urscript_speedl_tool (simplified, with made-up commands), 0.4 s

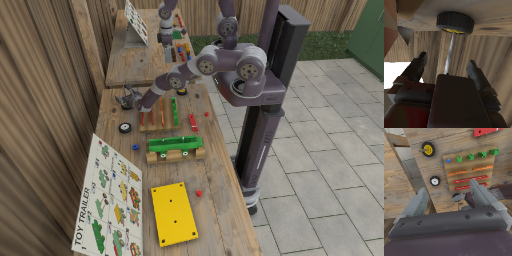R -110 631 1205, 0 100 0, 15 0 -99, 94. L -348 846 1145, -60 29 75, -78 0 -62, 94. Base. Camera 1693, 2 69 72, 100 -3 0

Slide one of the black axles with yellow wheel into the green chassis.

right: speedl(in_tool([0.000, 0.000, 0.000, 0.00, 0.00, 0.00]), a=5)
right: rq_move(0)
left: speedl(in_tool([-0.002, 0.000, 0.010, 0.00, 0.00, 0.00]), a=5)
left: rq_move(0)
set_base([0.000, 0.000, 0.000])
